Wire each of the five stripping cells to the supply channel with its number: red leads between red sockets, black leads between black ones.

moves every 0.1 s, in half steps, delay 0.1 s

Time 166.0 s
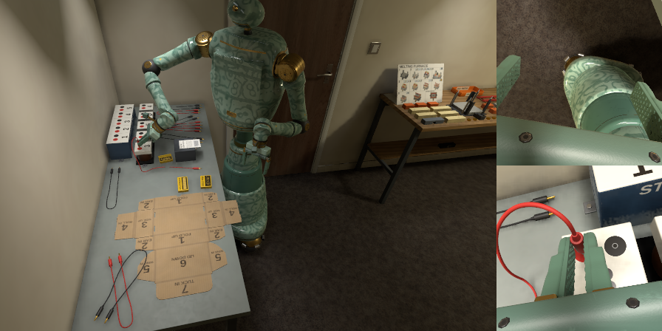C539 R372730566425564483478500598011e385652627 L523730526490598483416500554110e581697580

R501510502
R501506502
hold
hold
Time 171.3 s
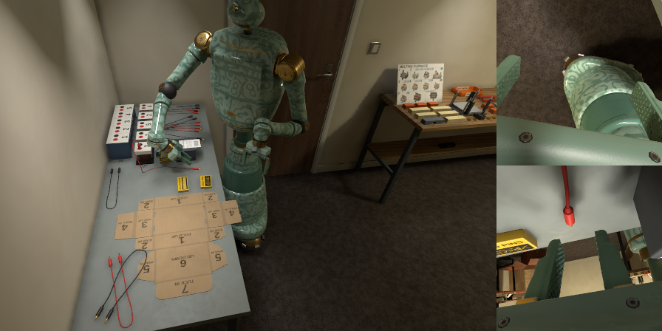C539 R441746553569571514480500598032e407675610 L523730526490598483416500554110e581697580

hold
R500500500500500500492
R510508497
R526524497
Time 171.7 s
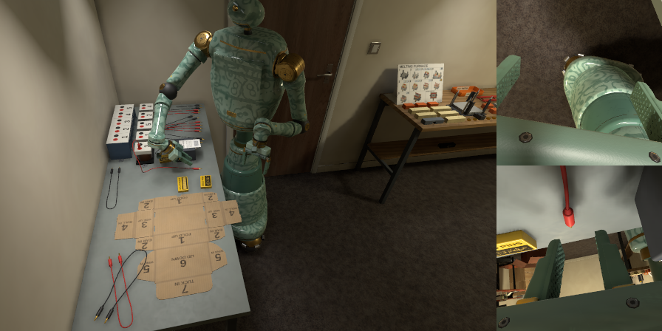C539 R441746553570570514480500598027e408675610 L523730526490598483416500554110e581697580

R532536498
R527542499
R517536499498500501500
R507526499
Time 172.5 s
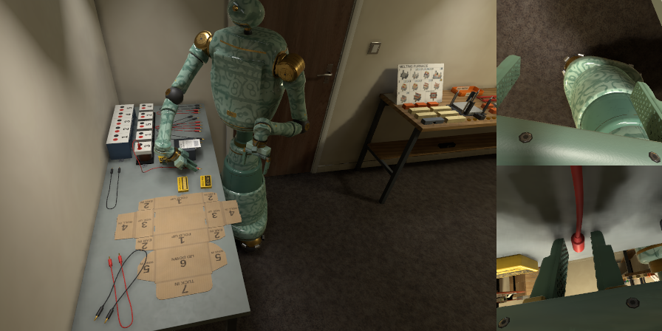C539 R447756553570570514480500598024e416679606 L523730526490598483416500554110e581697580

R500502500500500500476
hold
hold
hold
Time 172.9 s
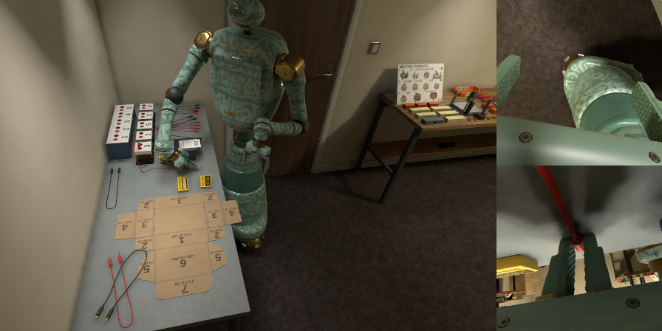C539 R447756553570570514480500598011e416679605 L523730526490598483416500554110e581697580

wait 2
R494470502500500503500
R485438507498500507500
R456416522495500519500
R430410541494500531500
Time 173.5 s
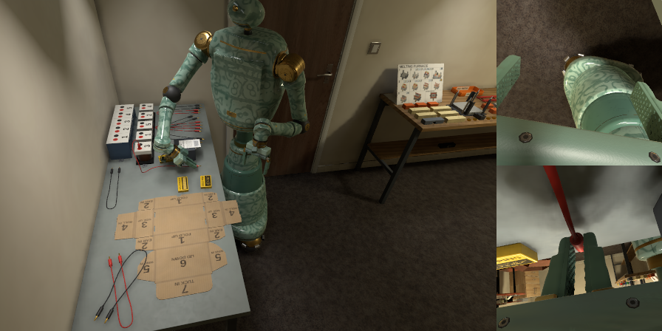C539 R446750553568572514480500598011e410677610 L523730525490598484416500554110e581697580

R414412549493500536500
R409414550491498540500
R408414551491498543500
R405412551491500543500
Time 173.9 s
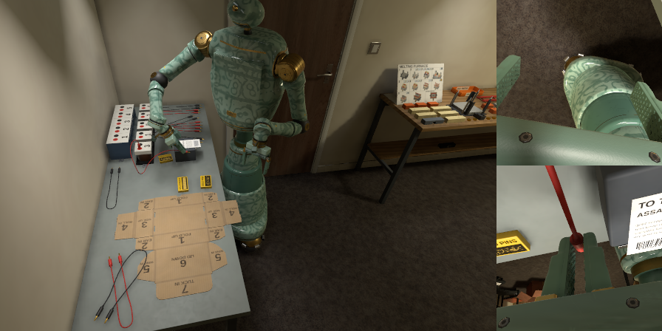C539 R429732562547588508480501598011e392665626 L523730526490598483416500554110e581697580

R403412552492500545500
R405414551492500545500
R404412550492500545500
R404410550491500543500
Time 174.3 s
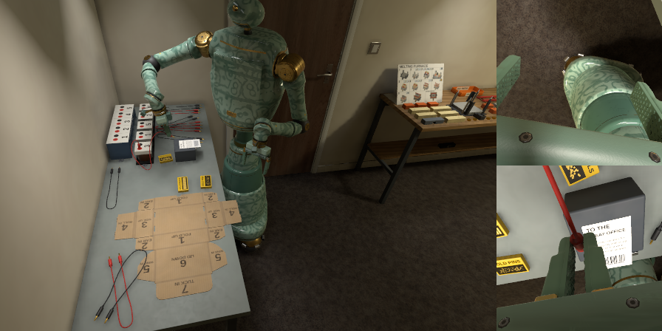C539 R410714572517599502480502598011e382649640 L523730526490598483416500554110e581697580

R404408550491500543500
R402414551491500543500
R395440554493500542500
R387472558493500539500
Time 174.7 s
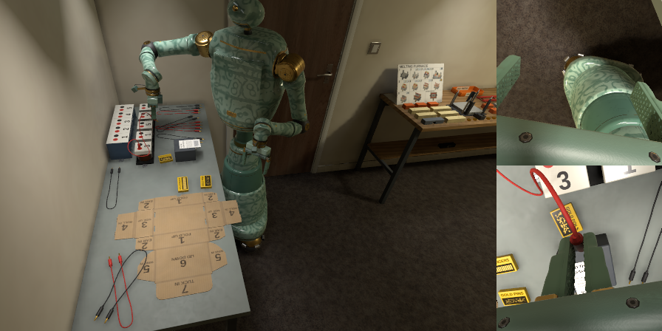C539 R390696582486599495479502598011e379637655 L523730526490598483416500554110e581697580

R384506560494502533500
R386530559493500529500
R384542560494500528500
R384542560494500528500
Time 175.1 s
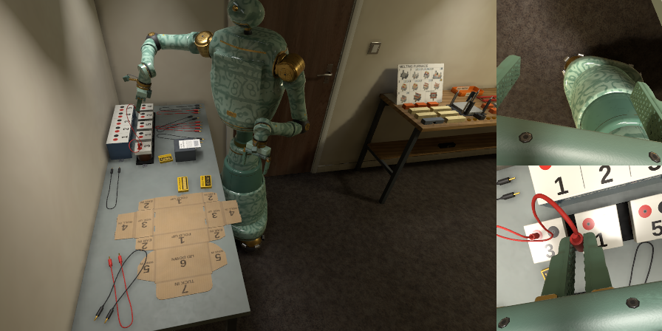C539 R366695594463592490479502598011e382631670 L523730526490598483416500554110e581697580

R384542560493500529500
R389546559493500529500
R403560555492500532500
R421574546494500533500
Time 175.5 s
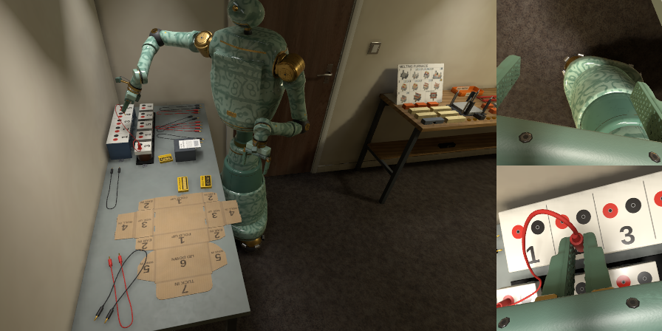C539 R342705606445583486479502598011e385628678 L523730526490598483416500554110e581697580

R455572527495500525500
R483558511
R498534504498500504500
hold
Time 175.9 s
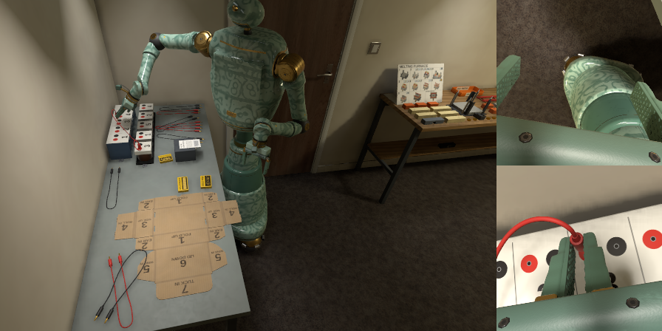C539 R331719613432572484478501598011e385634675 L523730526490598483416500554110e581697580

hold
hold
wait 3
R500498497
hold
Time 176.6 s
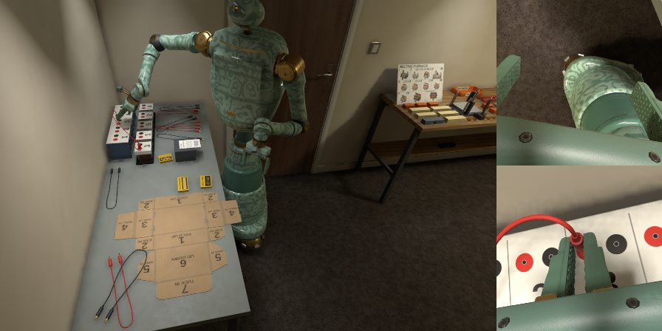C539 R331720613432571483478502598011e385635675 L523730526490598483416500554110e581697580

hold
R500500500
hold
R500504503
R498510507
R498512507
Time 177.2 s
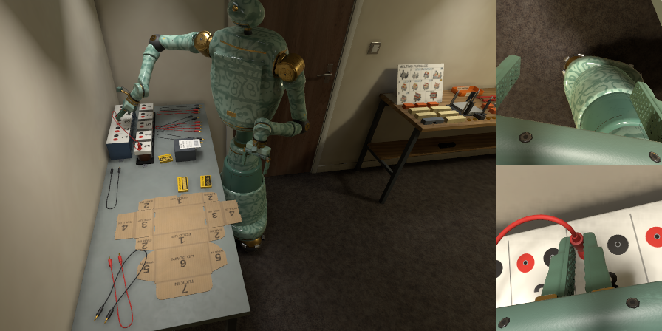C539 R331720613432571483478502598011e385635675 L523730526490598483416500554110e581697580

R500512503
R500510500
R500510500
hold
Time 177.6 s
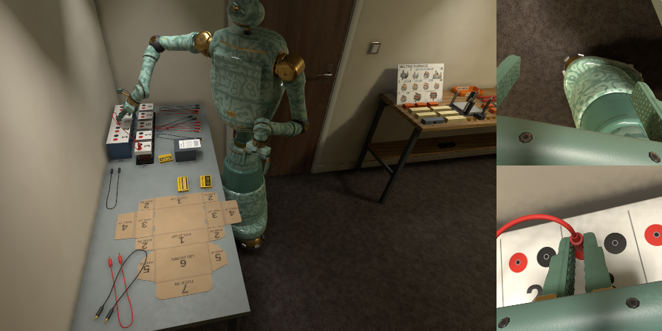C539 R330723613432571483478502598011e385636674 L523730526490598483416500554110e581697580

R500504500
hold
hold
hold
R500516500
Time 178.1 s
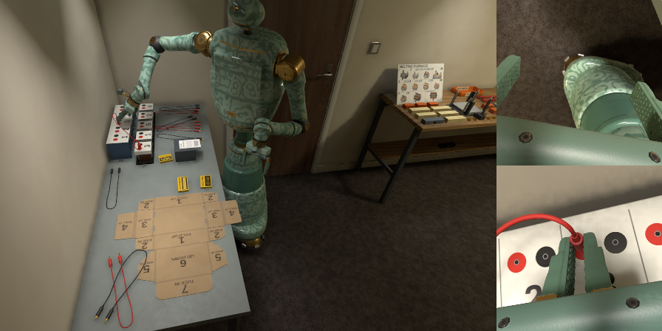C539 R330724613432571483478502598011e385637674 L523730526490598483416500554110e581697580

R498528501
R498532501
R498532501
R498528501
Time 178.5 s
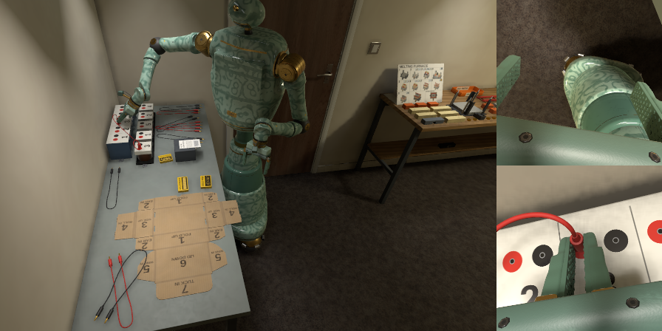C539 R330726613431570483478502598011e385639673 L523730526490598483416500554110e581697580

R498526501
R498518501
R498510501
R500504500
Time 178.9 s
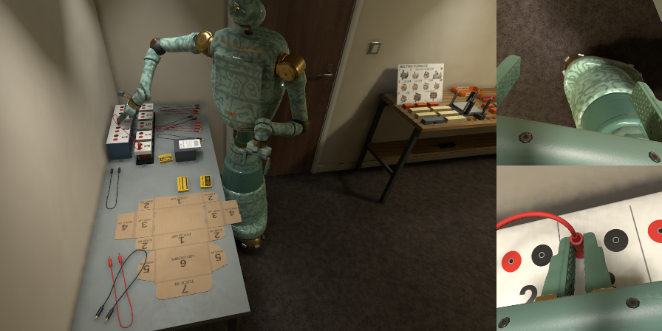C539 R330726613430569483478501598011e385639673 L523730526490598483416500554110e581697580

R500500500
hold
hold
R500500500499500498521
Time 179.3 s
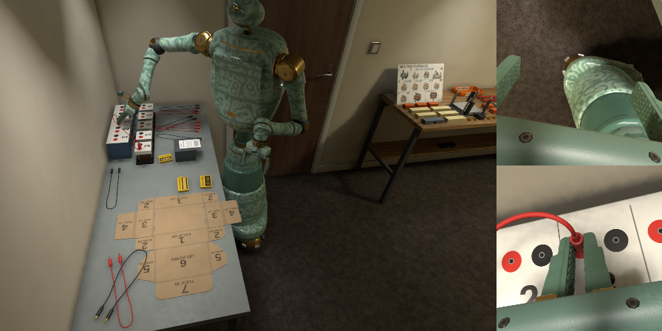C539 R330726613431571483478502598011e385638673 L523730526490598483416500554110e581697580

hold
hold
hold
R504496502
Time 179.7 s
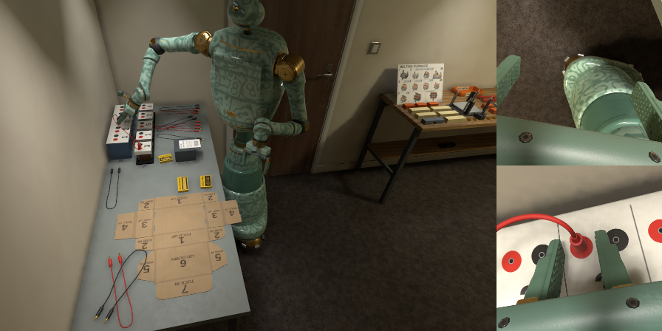C539 R330726613432571483478502598032e385638673 L523730526490598483416500554110e581697580

R523482507
R550464514
R578452520489494493500
R596452523476488483500
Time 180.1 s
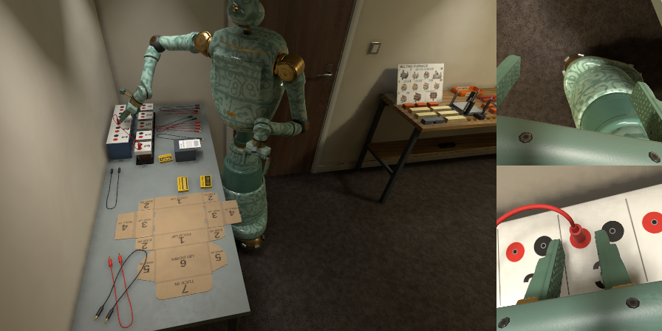C539 R335723615432571483478502598032e385635676 L523730526490598483416500554110e581697580

R603464522465478472500
R602480521463468463500e536424554
R604490527479464455500
R603496532499466454500
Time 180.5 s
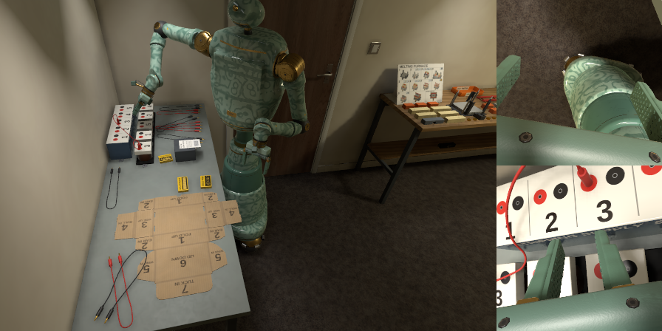C539 R355715619449575458467527590032e391618687 L523730526490598483416500554110e581697580

R588504532518478462500
R572518529533488468500e479456458
R568526527541494472500e473474450
R576532534546502471500
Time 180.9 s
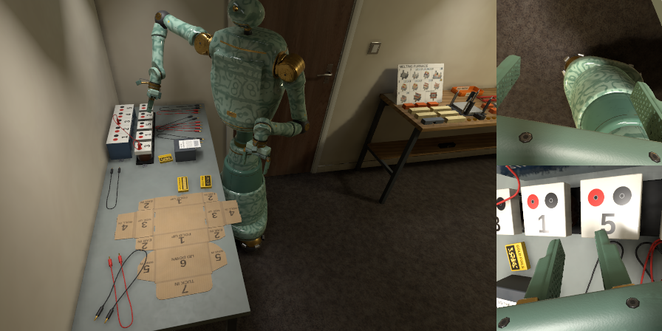C539 R373716625478589461460529587032e392607686 L523730526490598483416500554110e581697580

R595542544553512467500
R611546549553522460500
R619548545540528454500
R621548541527532445500
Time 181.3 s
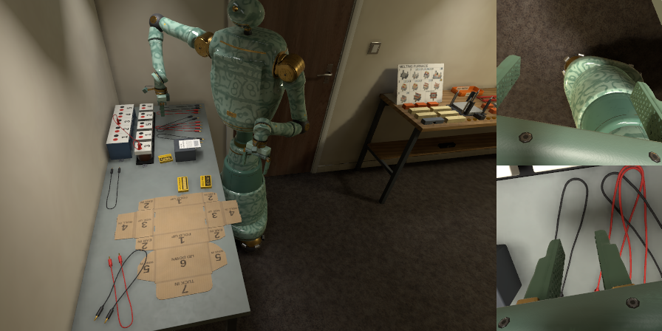C539 R392724633499600495471504596032e387612679 L523730526490598483416500554110e581697580

R621548538517536435500
R616554532509534428500
R608566526502530429500
R585564519496522441500
